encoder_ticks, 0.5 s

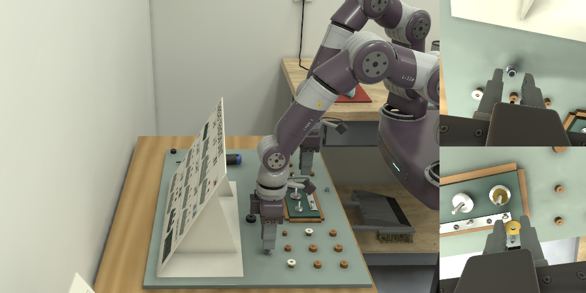R joints -23 12 37 107 -1 25 24, 355 -64 81, 0 -1 -100, 1 -100 1, 21. L joints 5 33 28 85 0 33 -5, 483 229 52, 1 0 -100, 0 -100 0, 27. Torso joints 699. Base. Camera 604 1219 781, -1 -90 -44, -100 1 0
1783,2184,2467,3262,2034,2329,2320,21,2107,2426,2362,3020,2043,2426,1995,27,699,0,0,2048

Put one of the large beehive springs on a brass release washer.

1698,2262,2396,3134,2048,2446,2390,15,2108,2426,2362,3020,2044,2426,1995,27,699,0,0,2048
